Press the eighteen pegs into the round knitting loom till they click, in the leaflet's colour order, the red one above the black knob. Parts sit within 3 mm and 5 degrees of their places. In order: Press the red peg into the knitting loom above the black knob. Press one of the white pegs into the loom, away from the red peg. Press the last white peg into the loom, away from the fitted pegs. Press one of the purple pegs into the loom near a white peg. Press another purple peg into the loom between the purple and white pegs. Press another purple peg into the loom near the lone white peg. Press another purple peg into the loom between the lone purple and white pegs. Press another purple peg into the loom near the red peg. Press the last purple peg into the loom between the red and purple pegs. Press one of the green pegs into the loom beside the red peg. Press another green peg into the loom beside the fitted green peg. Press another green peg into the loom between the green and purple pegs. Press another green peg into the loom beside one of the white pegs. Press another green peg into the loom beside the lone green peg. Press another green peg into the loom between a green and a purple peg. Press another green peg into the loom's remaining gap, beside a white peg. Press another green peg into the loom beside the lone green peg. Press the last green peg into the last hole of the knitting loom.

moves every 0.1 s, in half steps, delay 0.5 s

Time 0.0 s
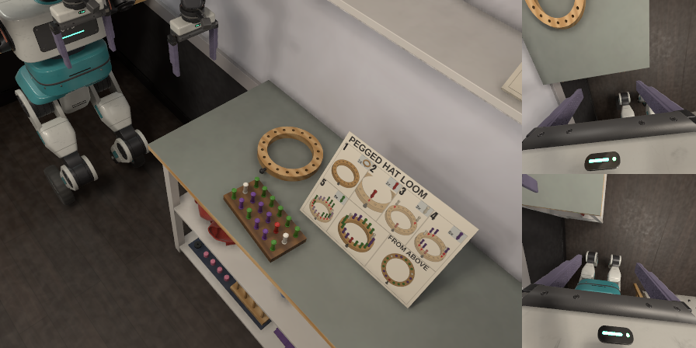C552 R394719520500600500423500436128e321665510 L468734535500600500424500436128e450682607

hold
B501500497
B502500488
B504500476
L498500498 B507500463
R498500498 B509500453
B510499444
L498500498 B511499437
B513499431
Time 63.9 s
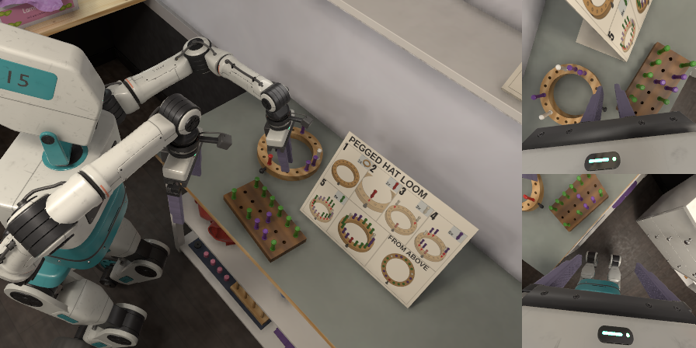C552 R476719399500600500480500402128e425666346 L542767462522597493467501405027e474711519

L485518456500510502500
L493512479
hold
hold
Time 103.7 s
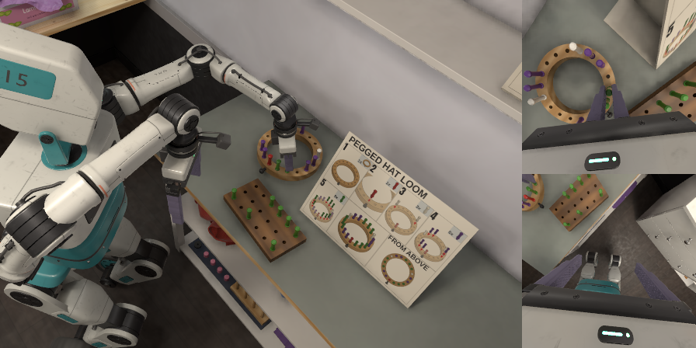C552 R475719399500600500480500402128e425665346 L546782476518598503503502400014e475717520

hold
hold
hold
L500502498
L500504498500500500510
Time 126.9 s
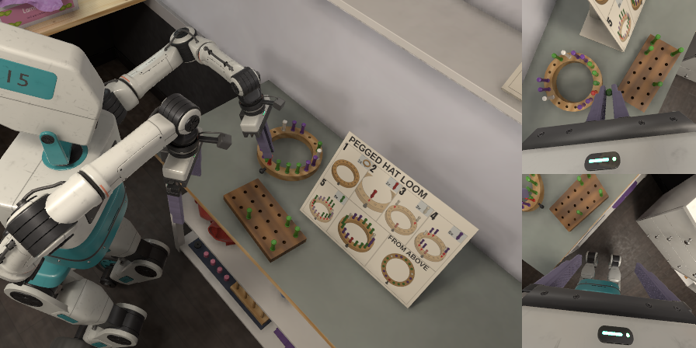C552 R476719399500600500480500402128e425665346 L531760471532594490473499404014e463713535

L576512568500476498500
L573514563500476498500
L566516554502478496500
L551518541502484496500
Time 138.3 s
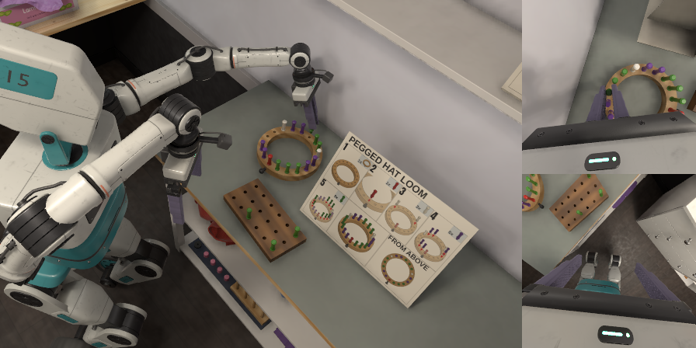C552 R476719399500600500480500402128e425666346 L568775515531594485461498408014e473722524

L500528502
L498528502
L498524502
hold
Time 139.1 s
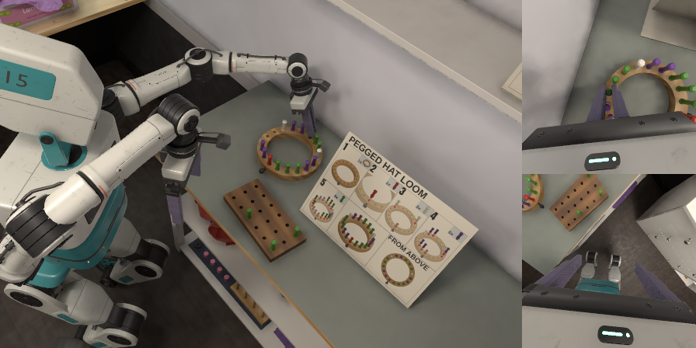C552 R476719399500600500480500402128e425666346 L568783515532593484461498408014e472725526

hold
hold
hold
L500500500
L500504500500500500510
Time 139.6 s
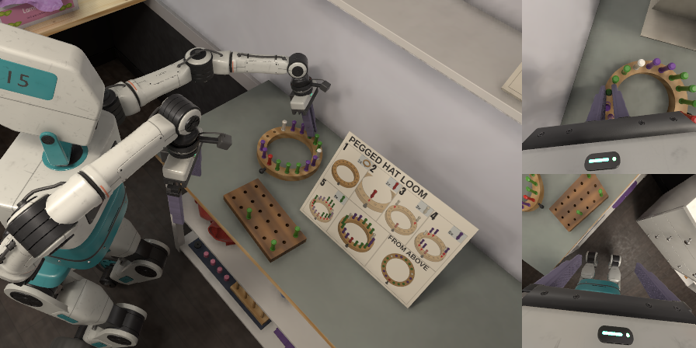C552 R476719399500600500480500402128e425666346 L568783515531594484461498408014e473725526

L498504500500500500508
hold
L500502500
hold
hold
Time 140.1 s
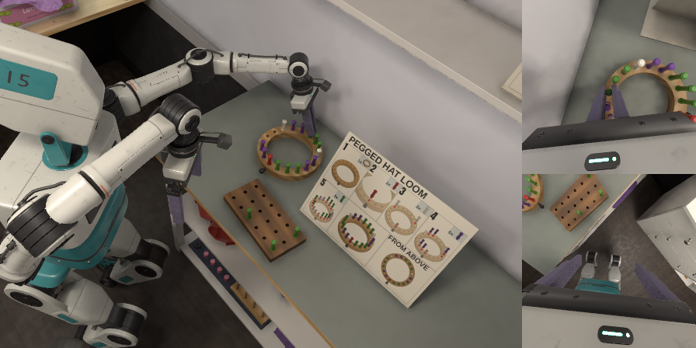C552 R476719399500600500480500402128e425666346 L568782515530594484461498408014e473725525

hold
hold
hold
L500474500
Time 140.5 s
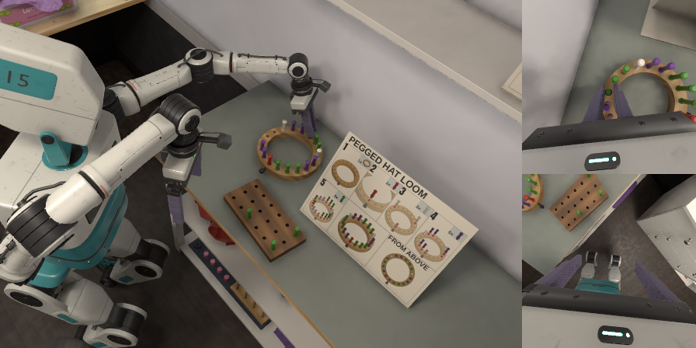C552 R476719399500600500480500402128e425666346 L568783515531594484461498408022e473725526

L499450496
L485440476500502502500
L469444454501504504505
L457456436503504504500
L451470423503504504500e482480518
L448482417501506504500e488482513
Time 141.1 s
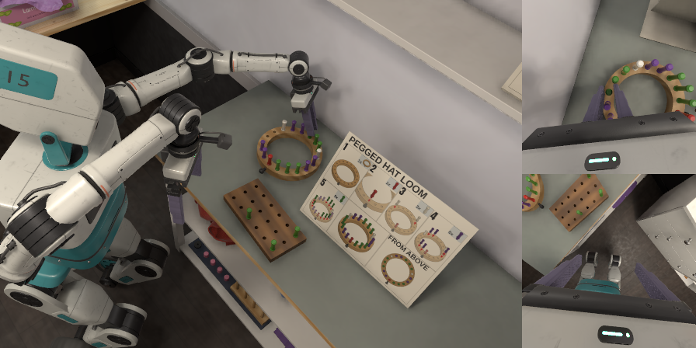C552 R476719399500600500480500402128e425666346 L568779514531594484461498408022e473724525

L446490415501506504500
L444496415501506506500
L444498413501506506500
L446502413501506506500
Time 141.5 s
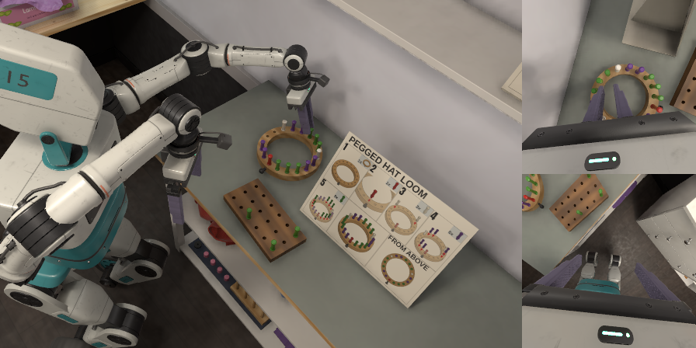C552 R476719399500600500480500402128e425666346 L561768503528595485458498409027e471719528

L446504415501506506500e510486483
L444506415501506506500
L446506413503506504500
L446510415503506504500
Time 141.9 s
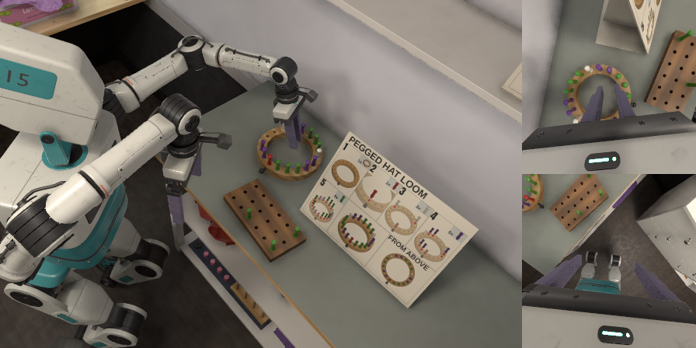C552 R476719399500600500480500402128e425665346 L549766484525596486455499411027e468717530

L446514415501504506500
L446516415501504506500e521488462
L448516415501506504500
L451516421501506504500
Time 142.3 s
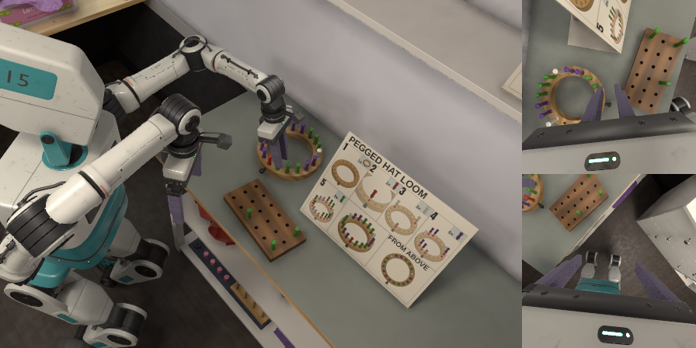C552 R476719399500600500480500402128e425666346 L537766465521597487451499413027e470714527

L456520432501506504500
L466520449502504502500
L478516465502502502500
L488510482
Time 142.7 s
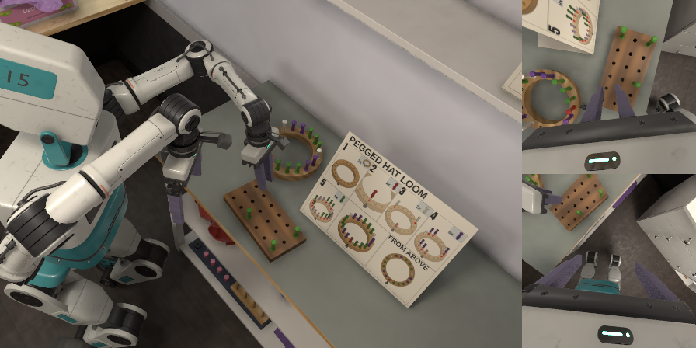C552 R476719399500600500480500402128e425666346 L525770446517598489448500415027e475713519

hold
hold
hold
L500522500
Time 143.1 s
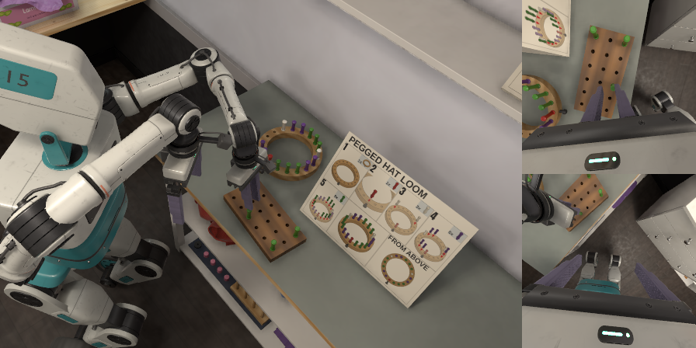C552 R476719399500600500480500402128e425665346 L516774432515598491445500416027e479712510

L500542500
L502544500e502512502
L502532500
L498518500
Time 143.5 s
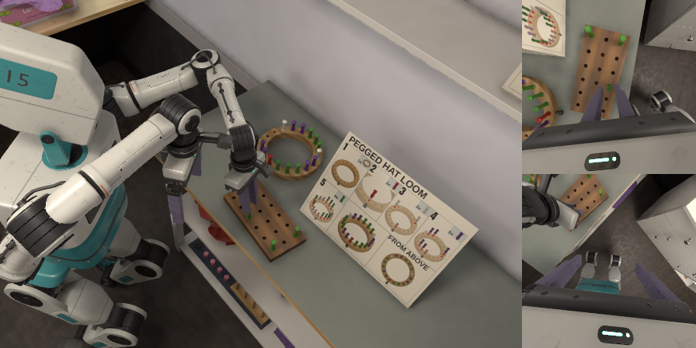C552 R476719399500600500480500402128e425665346 L515774431514599491445500417027e480712508

hold
hold
L502498500500500500473
hold
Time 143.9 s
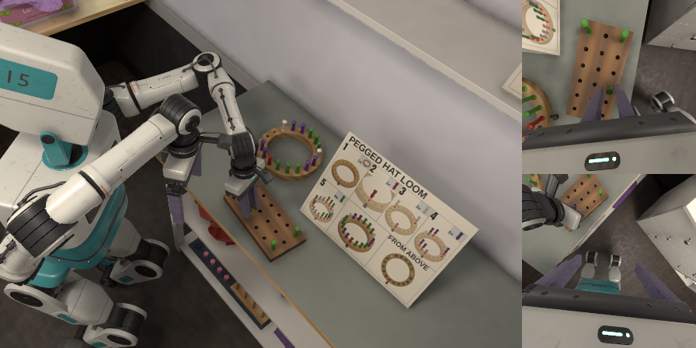C552 R476719399500600500480500402128e425666346 L516782431514599491445500416027e481715508

hold
hold
hold
hold
hold
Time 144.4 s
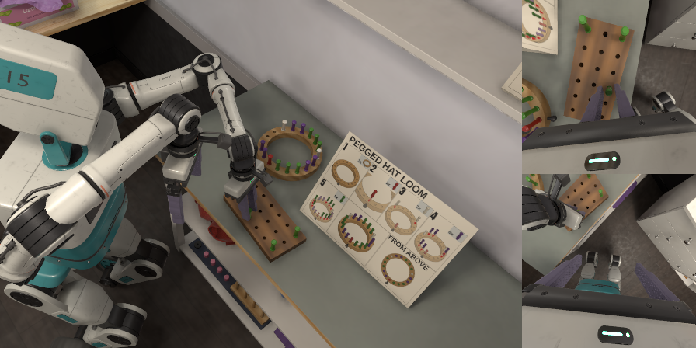C552 R476719399500600500480500402128e425666346 L515784431514599491445500416027e481716508

hold
L500484500
L500464500
L500438500
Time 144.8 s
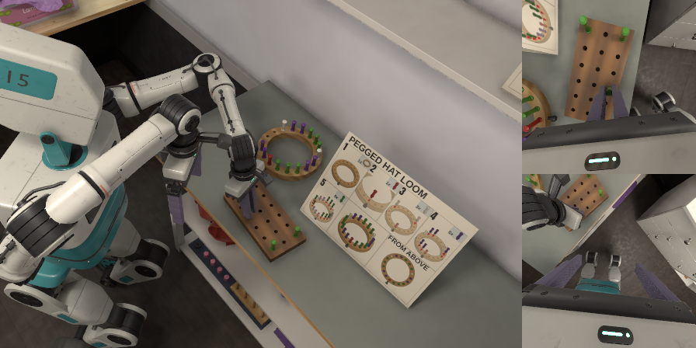C552 R476719399500600500480500402128e425666346 L515784431514599491445500417014e481716508

L500422504
L507426529500492500500
L515442560500484500500e477476536
L522460583500480500500e472486551
L523476595500478500500e469498557
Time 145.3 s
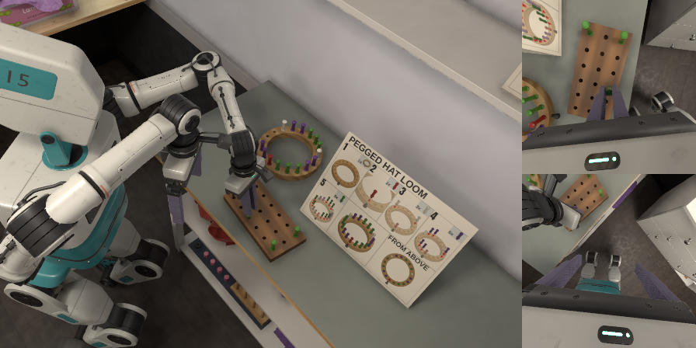C552 R476719399500600500480500402128e425666346 L515778431514599491445500417014e481714508

L524486600500478500500
L526490600502478500500
L526492600502476500500
L524496602502476500500
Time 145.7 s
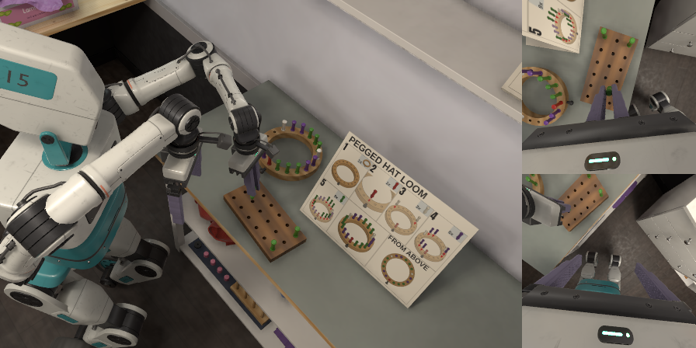C552 R476719399500600500480500402128e425666346 L518763440515598491452500412014e477708512

L524500602502478500500e469512540
L526504602500478500500e469510537
L526506600500478500500e470508533
L526506600502478500500
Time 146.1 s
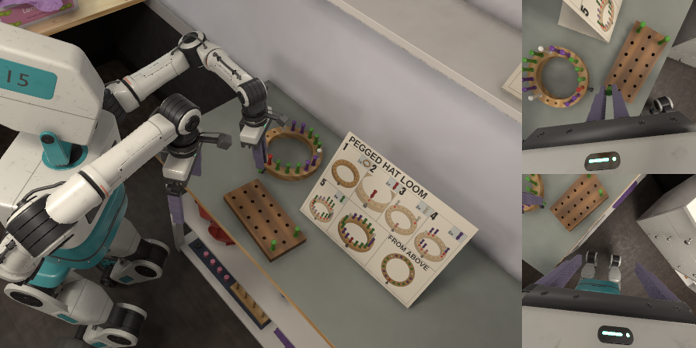C552 R476719399500600500480500402128e425666346 L523760462516598494468499405014e470710525

L524508600502478500500
L524512600502478498500
L523516593502478498500
L520516583500482500500
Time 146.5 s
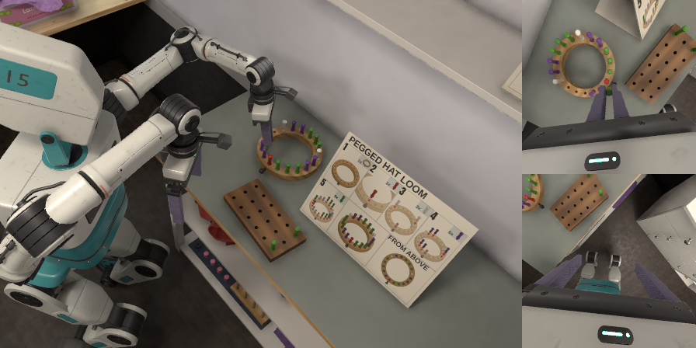C552 R476719399500600500480500402128e425666346 L529760485517599496485499401014e463713534

L515518562500486500500
L511516542502490498500
L505508521502494498500
L501502506
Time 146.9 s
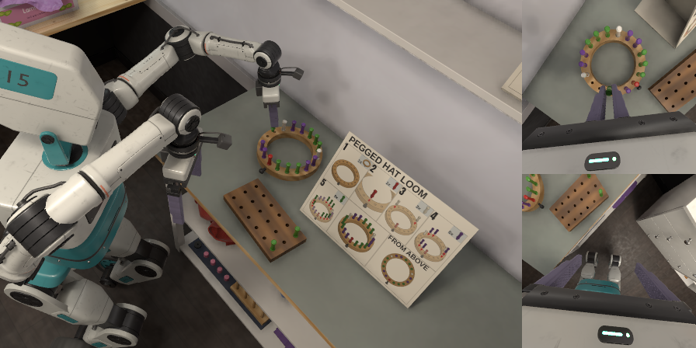C552 R476719399500600500480500402128e425666346 L534762507517598500501500400014e458716539

hold
hold
L500528500502500500500
L500552500504500500500e498508504
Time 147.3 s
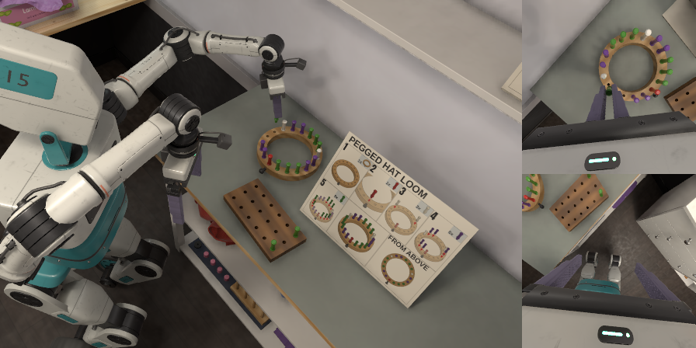C552 R476719399500600500480500402128e425666346 L537766519517598502511500401014e456718541

L500556500504500500500
L500542500
L500532500
L500524500
L500522502
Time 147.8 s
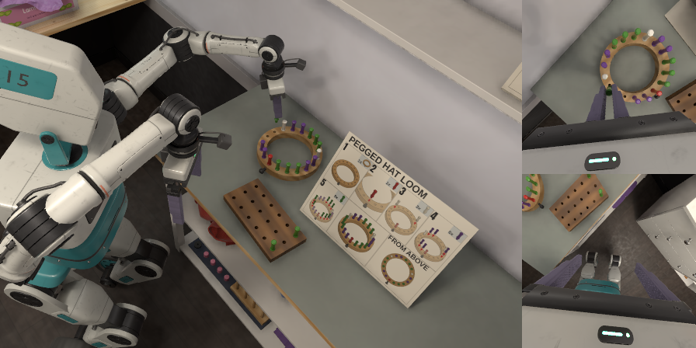C552 R476719399500600500480500402128e425666346 L537768520517598503512501401014e456719542

L500522502
L500526502
L498526502
L498524502
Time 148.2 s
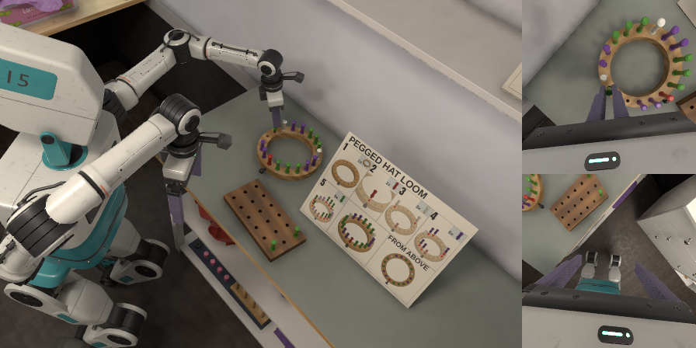C552 R476719399500600500480500402128e425666346 L537779520517598504512502401014e456721542

hold
L498516502
hold
L498514502
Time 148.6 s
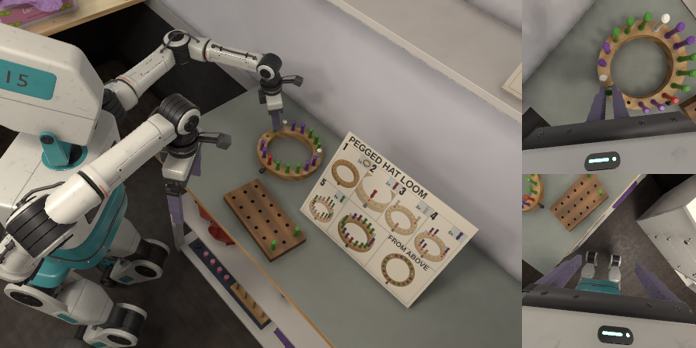C552 R476719399500600500480500402128e425666346 L537782520518598504512502401014e455722543

L500506500
L500496500
L500494500
hold
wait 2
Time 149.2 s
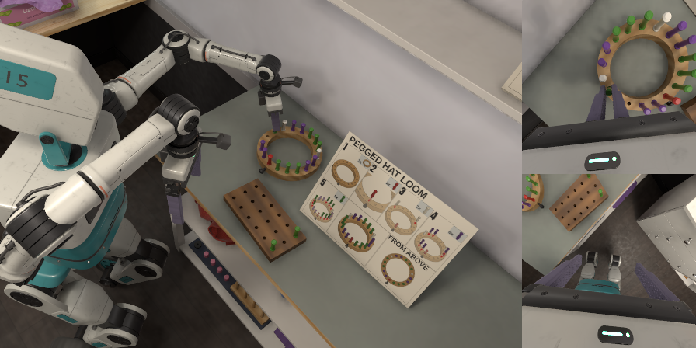C552 R476719399500600500480500402128e425666346 L537783520518598504512502401014e455723543

L500500500
L500504500500500500510
L500504500500500500508
hold
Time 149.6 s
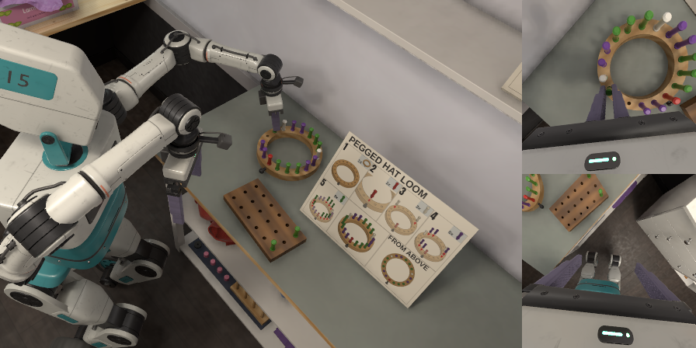C552 R476719399500600500480500402128e425666346 L537782520517598504512502401014e455723543

hold
hold
hold
hold
hold
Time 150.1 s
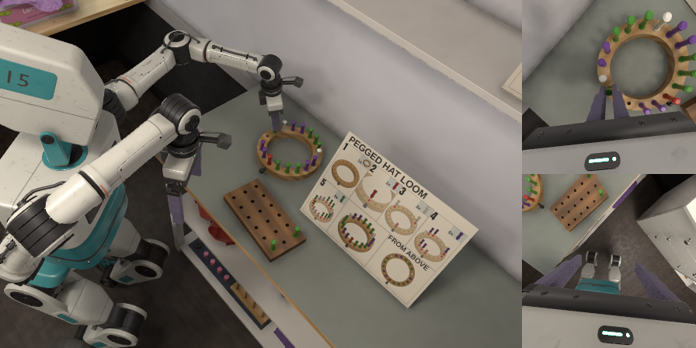C552 R476719399500600500480500402128e425666346 L537783520517598504512502401014e455723543

L500476500
L501450494
L504440468500506500500
L507444442500510500505e523472477
L510456419500512500500e532470468
L512470403500514500500e539478460
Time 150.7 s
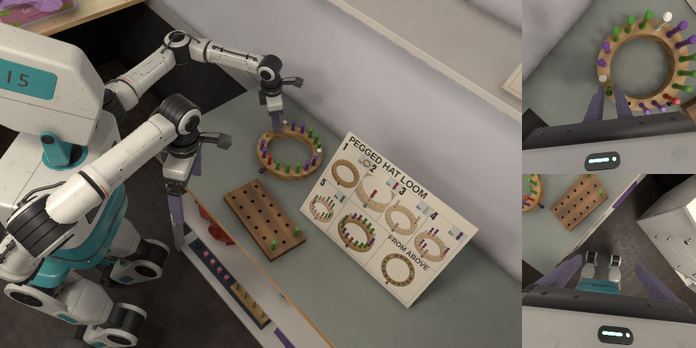C552 R476719399500600500480500402128e425666346 L537782520517598504512502401022e455723543

L513482397498516502500e542482455
L513490397498514502500e542484451
L513494395500514500500e541484447
L513498395500514500500
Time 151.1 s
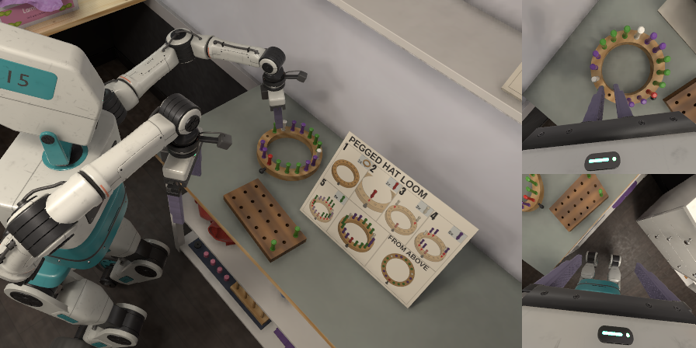C552 R476719399500600500480500402128e425666346 L538770511518598503507502400022e458718540

L515500395498514500500
L515502395498514500500
L513506395498514498500
L513508395498514498500e531494431
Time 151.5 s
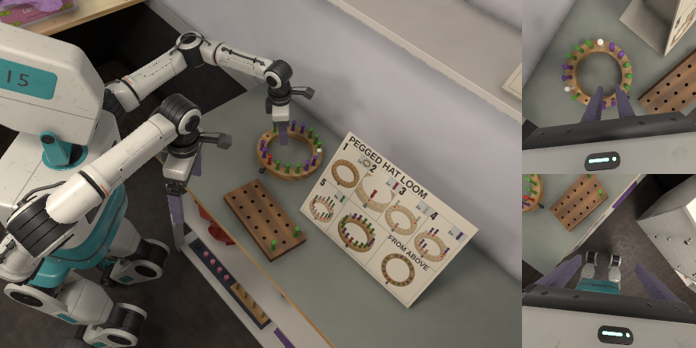C552 R476719399500600500480500402128e425666346 L541766488517599501495502400027e467714530

L515510397498514500500e527494425
L515510395498516500500e526500419
L513514395498516500500e522506416
L513516397498514500500
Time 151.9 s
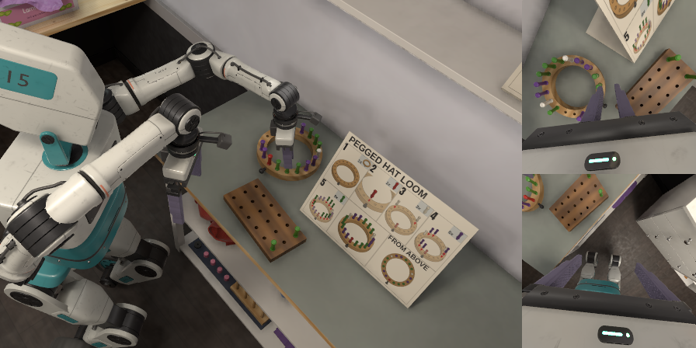C552 R476719399500600500480500402128e425666346 L544766464517599499485501401027e476712516

L514518405498512498500
L512520415498512498500
L508518434500510498500
L505516456500506498500
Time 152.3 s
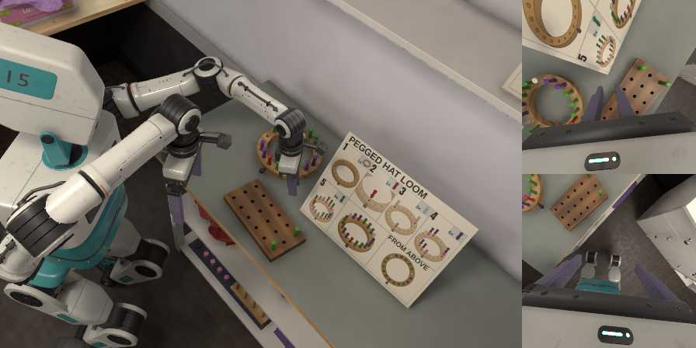C552 R476719399500600500480500402128e425665346 L547769441516599496473501404027e483711499

L505510478
hold
L500500500
hold
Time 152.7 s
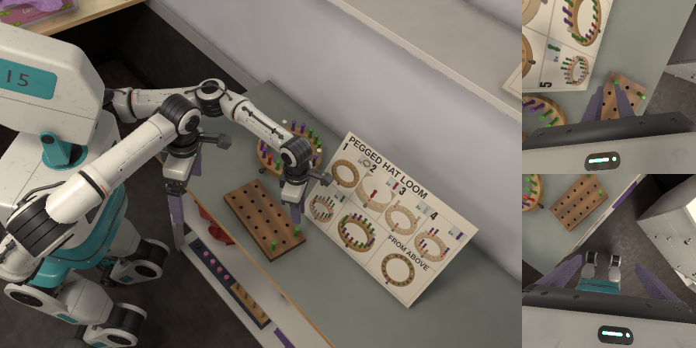C552 R476719399500600500480500402128e425665346 L550773421516599494464500407027e486714479

L500502500
L500520500
L500540502
L500542502
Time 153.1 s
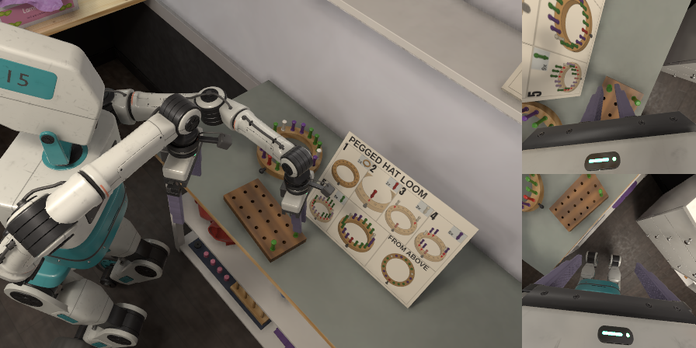C552 R476719399500600500480500402128e425665346 L550775417516598494463500407027e486716473

L502534500e502510502
L500520500
hold
hold
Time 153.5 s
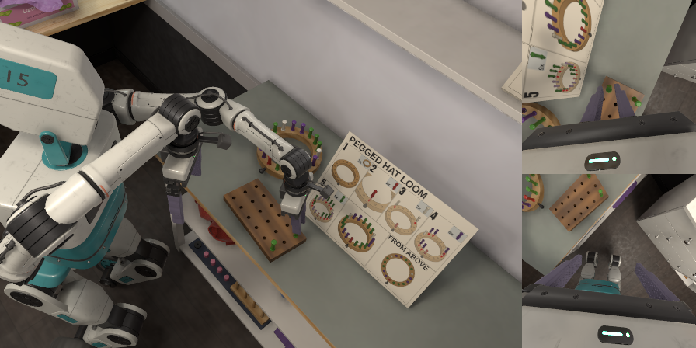C552 R476719399500600500480500402128e425665346 L550778417516598493462500407027e486717474

L500498500500502500473
hold
L500500500
hold
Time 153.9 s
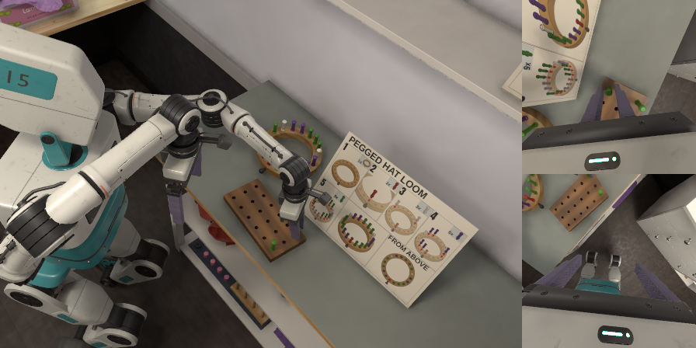C552 R476719399500600500480500402128e425666346 L550784417516598494463500407027e487720474

hold
hold
L500484500
L500464500
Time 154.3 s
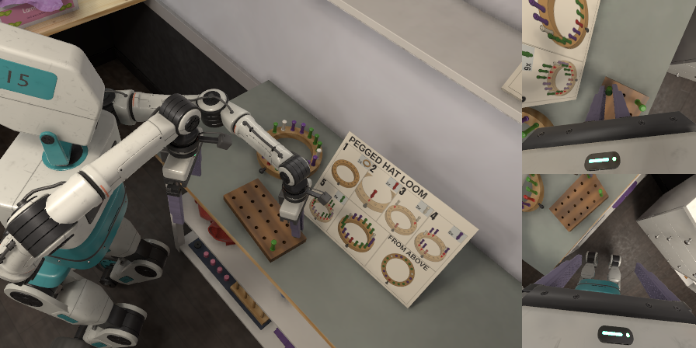C552 R476719399500600500480500402128e425666346 L550784417516598493462500408015e487720475

L500438500
L500420504500498500500
L494426530500494502500
L489446559500492502500
L484462581500490500500e494472584
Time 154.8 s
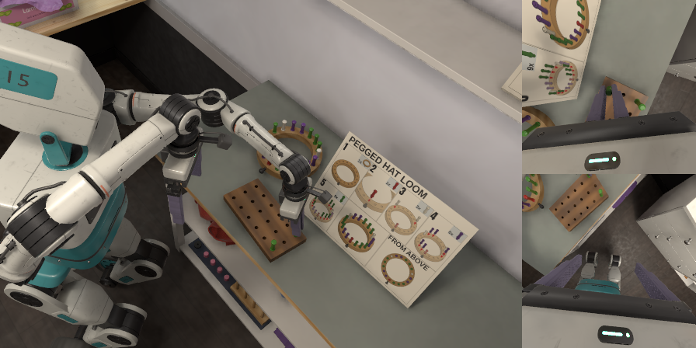C552 R476719399500600500480500402128e425666346 L551781417516598493462500408014e487719475

L481474592500488500500e489478593
L480484596500488502500e483486593
L482490599502488502500e482496584
L480492598502488502500e478502582
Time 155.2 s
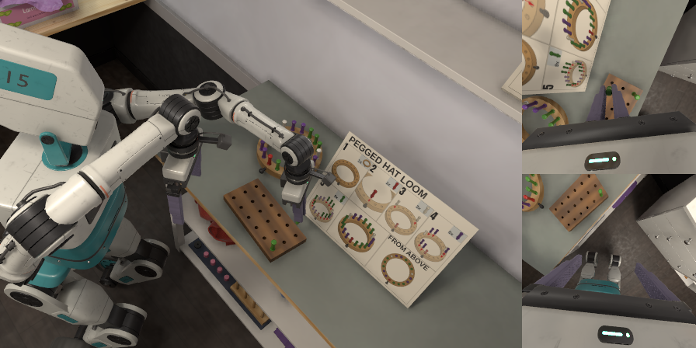C552 R476719399500600500480500402128e425666346 L550766421516598494465500406014e485713475

L480496598500488502500e472504581
L480498600500488502500e468506579
L480500600502488502500e465508572
L480502598502488500500e463510568
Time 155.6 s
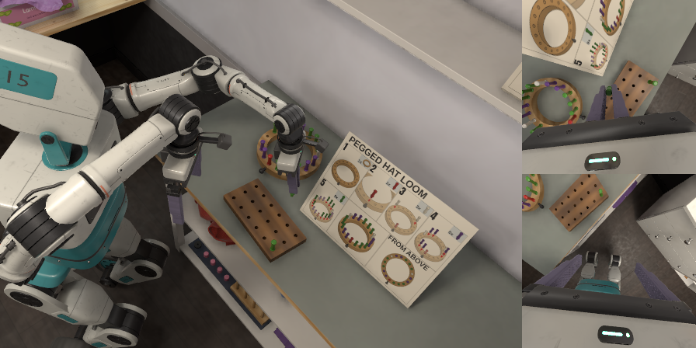C552 R476719399500600500480500402128e425666346 L546761442517598495473500404014e483708495

L482504597500488500500e462514564
L482506599500488502500e458512559
L480508598502488502500
L480510598502490500500
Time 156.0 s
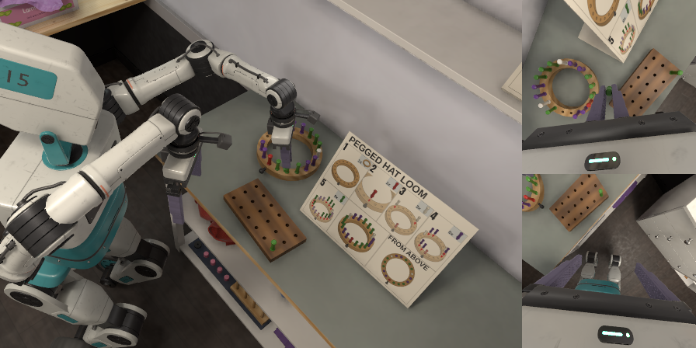C552 R476719399500600500480500402128e425665346 L541760464517598496482500402014e476709514

L480512596500490500500
L483514591500488500500
L484516581502490500500
L488516561502492502500
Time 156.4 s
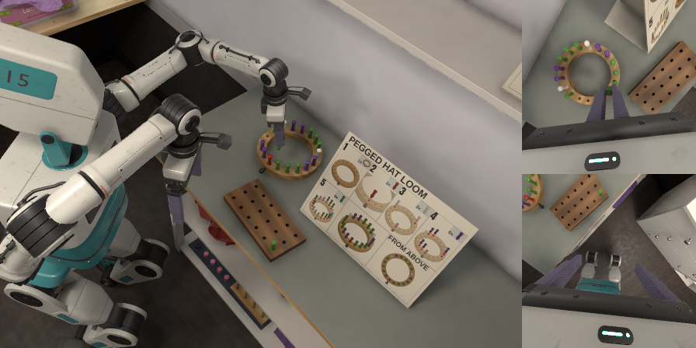C552 R476719399500600500480500402128e425666346 L537761486517598498491500400014e467712529

L493514541500494502500
L495510522
hold
hold
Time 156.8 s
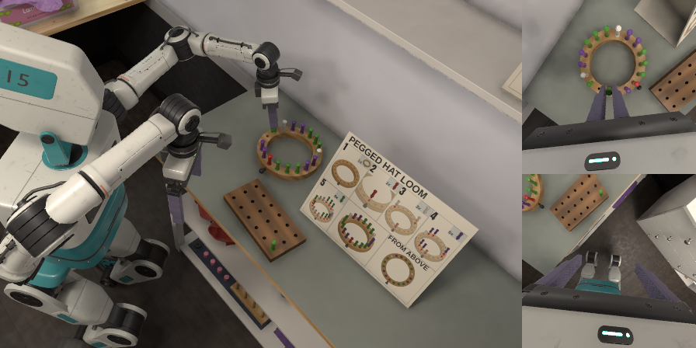C552 R476719399500600500480500402128e425666346 L533763507518598500500500400014e458716540

hold
hold
L500526500
L500552500
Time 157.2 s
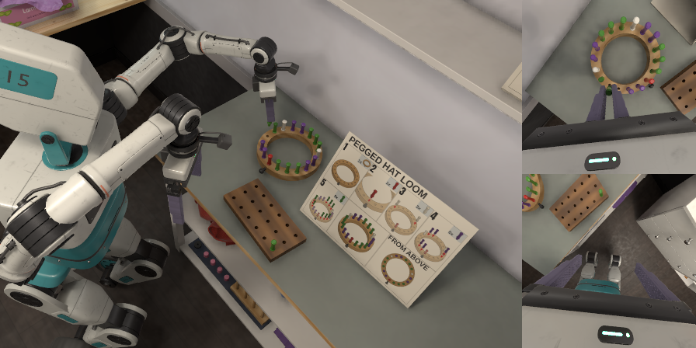C552 R476719399500600500480500402128e425666346 L531766514517599500503500400014e453719544

L500556500e489510509
L500544500500500498500
L500532500
L500526500
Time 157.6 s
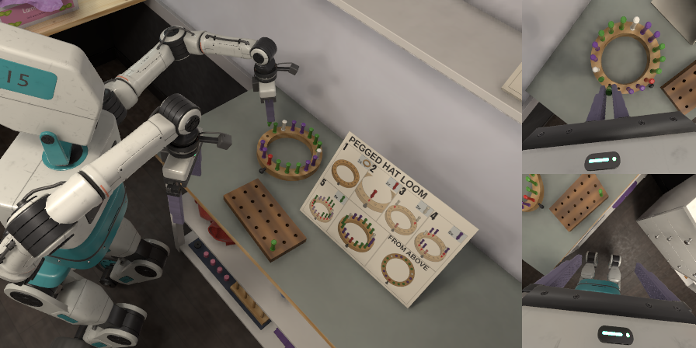C552 R476719399500600500480500402128e425666346 L531767514517599500503500400014e453719544

L500520500
L500520500
L500526502
L500526502
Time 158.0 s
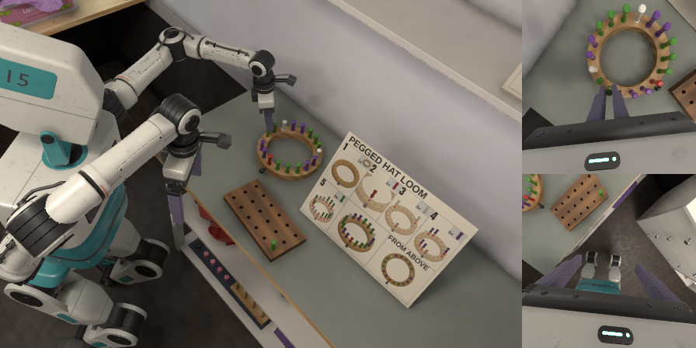C552 R476719399500600500480500402128e425665346 L531778514518598501503500400014e452721545

L500524502
hold
hold
L500504500
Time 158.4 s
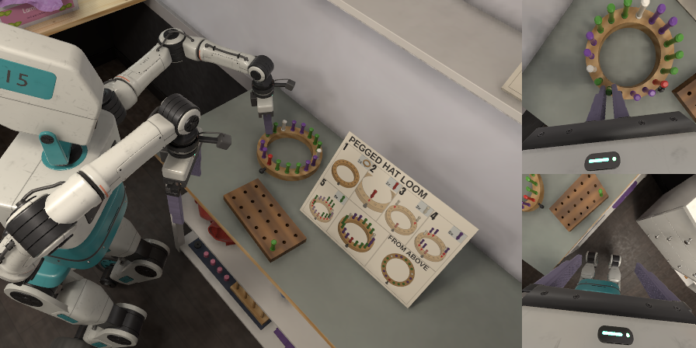C552 R476719399500600500480500402128e425665346 L531781514518598501503500400014e451723546

L500496500
L500494500
hold
L500494498
hold
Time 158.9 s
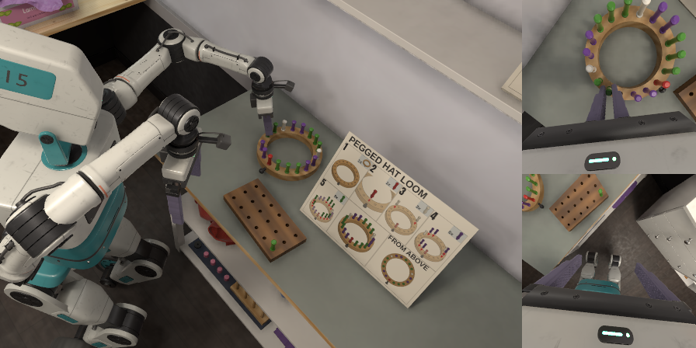C552 R476719399500600500480500402128e425665346 L531783514518598500503500400014e451723546

L500496500
L500498500
L500502500
L500506500500500500510
